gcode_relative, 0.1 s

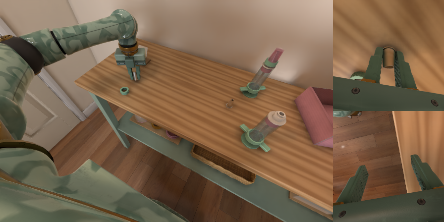R 363 -351 102, 0 0 -100, 100 -1 0, 70. L 538 389 23, 0 1 -100, 50 -86 -1, 20. Base. Head 29 54. Camera 177 35 435, 51 28 -81, 48 -88 0

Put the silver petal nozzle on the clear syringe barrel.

T2 G91 G1 X-1.1 Y-13.6 Z12.8 A0.0 B0.0 C-2.9 S0.0
